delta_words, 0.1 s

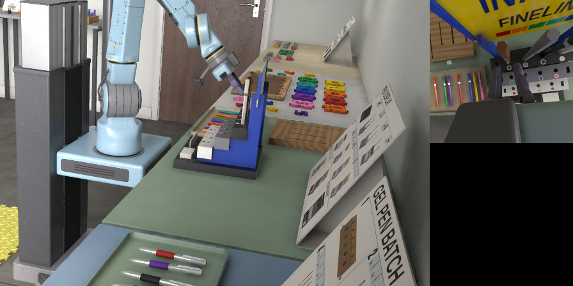R 100 308 1414, 67 73 -12, -16 -1 -99, 19. Base. Camera 494, 3 31 95, 100 -9 0

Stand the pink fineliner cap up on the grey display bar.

R left 15 down 5 away 31 tipaway 1 tipleft 6 close 5 B500500500
